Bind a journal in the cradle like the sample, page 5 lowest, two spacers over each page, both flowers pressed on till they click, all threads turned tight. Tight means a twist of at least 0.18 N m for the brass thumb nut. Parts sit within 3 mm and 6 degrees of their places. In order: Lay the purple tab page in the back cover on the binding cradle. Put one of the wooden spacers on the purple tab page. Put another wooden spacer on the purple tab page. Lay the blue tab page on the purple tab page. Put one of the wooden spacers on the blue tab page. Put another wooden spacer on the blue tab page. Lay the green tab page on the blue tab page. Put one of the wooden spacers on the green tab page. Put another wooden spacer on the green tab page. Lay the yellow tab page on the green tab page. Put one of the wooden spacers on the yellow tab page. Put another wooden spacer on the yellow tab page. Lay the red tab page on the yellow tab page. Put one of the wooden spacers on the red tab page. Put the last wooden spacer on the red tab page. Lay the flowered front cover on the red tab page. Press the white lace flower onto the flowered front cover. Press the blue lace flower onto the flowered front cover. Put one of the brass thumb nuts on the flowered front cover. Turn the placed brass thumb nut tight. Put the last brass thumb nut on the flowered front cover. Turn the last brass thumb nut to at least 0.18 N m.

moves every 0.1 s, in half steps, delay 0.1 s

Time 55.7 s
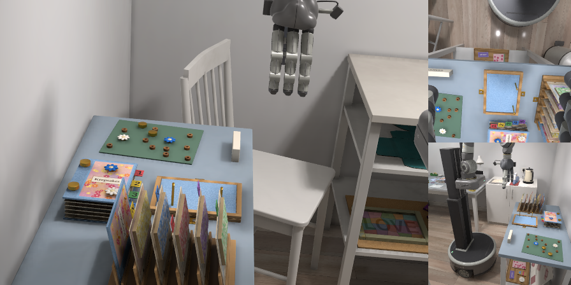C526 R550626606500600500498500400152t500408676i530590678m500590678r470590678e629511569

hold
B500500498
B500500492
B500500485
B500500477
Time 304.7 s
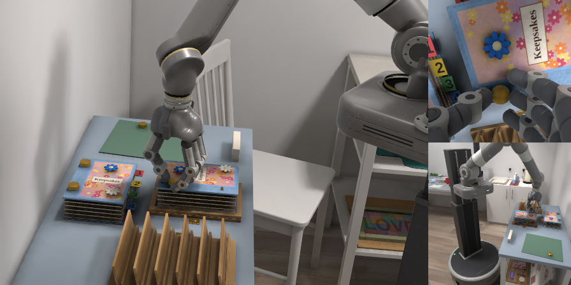C526 R492688589500600500587500451020t500479675i530518677m500522678r470516677e548546626

R500500500500608500500
R500500498500610500500m500495499
R500500498500612500500t500505498
R502500498500612500500t500506498i500499500m500494499r500499500
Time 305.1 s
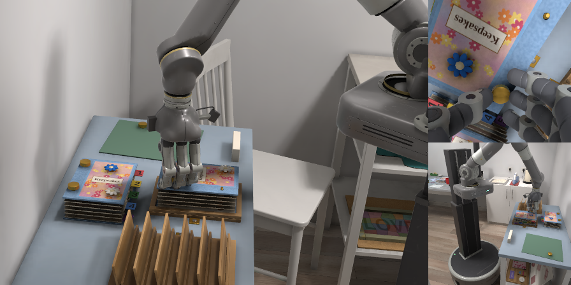C526 R492688589500600500520500402020t500479676i530518677m500522678r470516677e549543618

R502500498500612500500
R500500498500614500500
R500502498500614500500
R501502496500612500500
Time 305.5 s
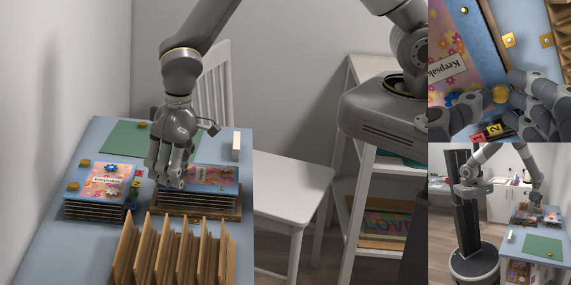C526 R492688589500600500437500422019t500479676i530517677m500522678r470515677e550541609

R499500496500612500500e507496450
R499500496500614500500
R499500496500614500500
R498502498500612500500
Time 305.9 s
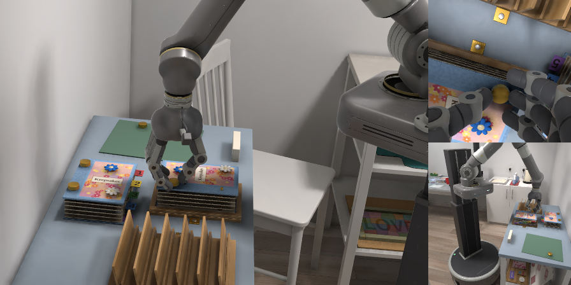C526 R493688589500600500400500499019t500479676i530517677m500522678r470515677e552541599

R497502497500612500500
R497500497500614502500
R498500498500614502500
R498500500500612500500
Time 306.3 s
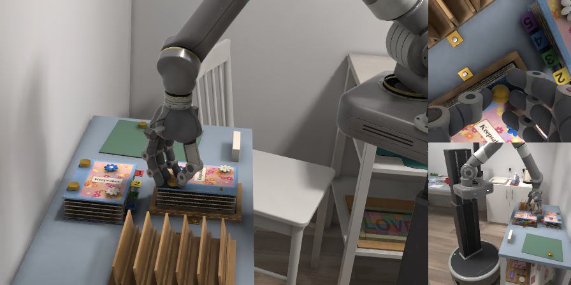C526 R493688589500600500436500577019t500479676i530517677m500522679r470515677e554541590

R498502500500612500500i500499500
R498502500502614500500
R498502502502614500500
R498502502500612500500
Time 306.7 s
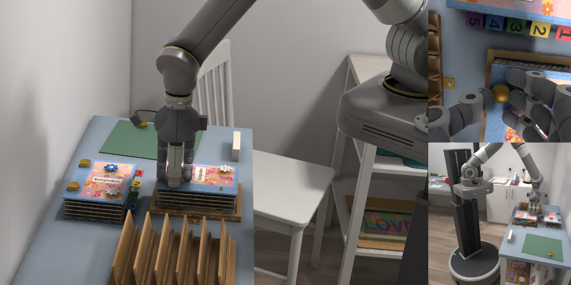C526 R492688588500600500518500598019t500479676i530516677m500522679r470515677e556544579

R499500504500614500500
R499502504500614500500
R500502502502614498500
R502502502502612498500
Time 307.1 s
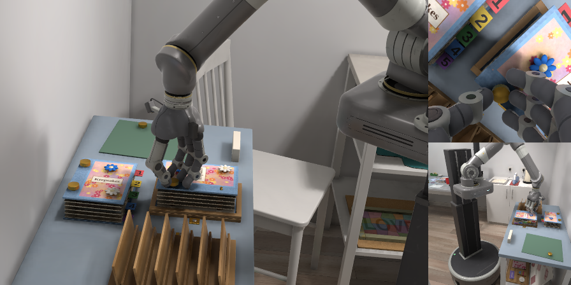C526 R492688589500600500587500548019t500480676i530516677m500522679r470515677e558548567

R502502502500612500500
R502502500500604500500
R502502500500582500500m500494498
R502502500500554500500
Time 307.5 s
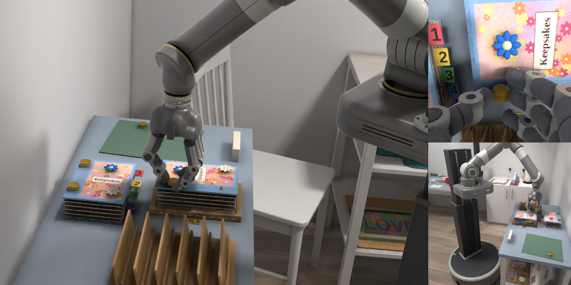C526 R492688589500600500597500474019t500480676i530516677m500522679r470515677e561555557

R502502500500526498500
hold
hold
R502502500500498500500t500504499
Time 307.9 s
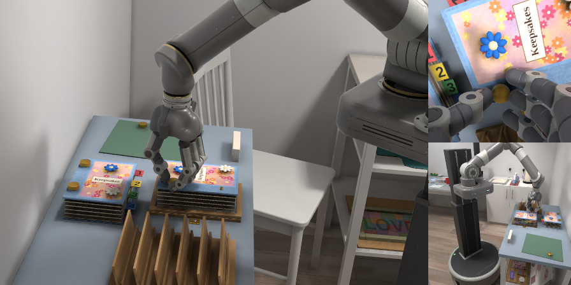C526 R492688589500600500593500463019t500480676i530516677m500522679r470515677e561556556

Rt500502499m500498499
Rt500499500m500501500
Rt500498500i500502500m500502500r500502500
Rt500497500i500504500m500503500r500504500
R502500500t500497500i500505500m500504500r500505500
Rm500502500
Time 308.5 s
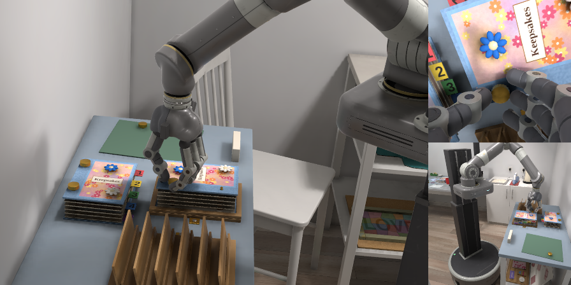C526 R492688589500600500593500464023t500478676i530518677m500524679r470516677e561556556

Rt500498500i500502500m500499500r500502500
R500500500500498500500m500499500
R500496500500480500500m500499500
R500492500500456500500i500501501m500499500r500502501
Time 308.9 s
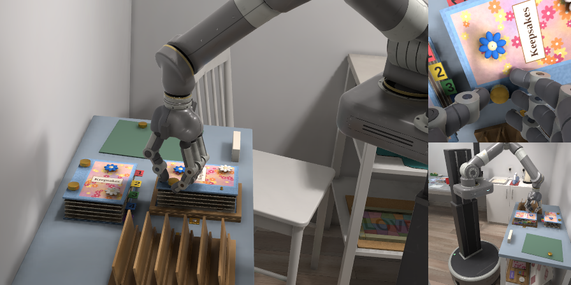C526 R492688589500600500594500466027t500475676i530521677m500525679r470520677e561555557

R500490502500426500500i500502501r500503501
R500492502500400500500
R500492500500390500500r500502500
R500494500500388500500i500501500
